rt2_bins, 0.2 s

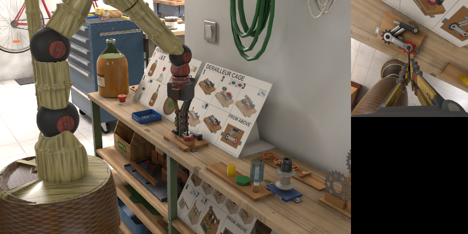R 459 196 99, 1 -1 -100, 77 -64 1, 3. Base. Camera 155 -1301 708, 17 92 -35, 98 -19 -1

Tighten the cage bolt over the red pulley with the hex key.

0 131 125 128 128 128 148 255 128 128 128
